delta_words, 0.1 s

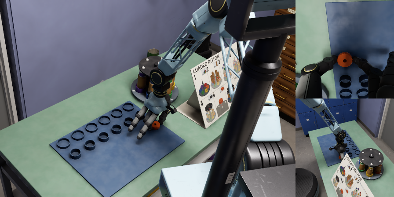R 151 1115 1217, 1 100 -1, -75 0 -66, 42, tips 0 -34 176, 30 125 157, 0 32 178, -30 125 157. Camera 2007, 6 62 78, 99 -10 0

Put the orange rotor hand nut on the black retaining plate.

R right 0 close 17t500504500i500500500m500496500r500500500
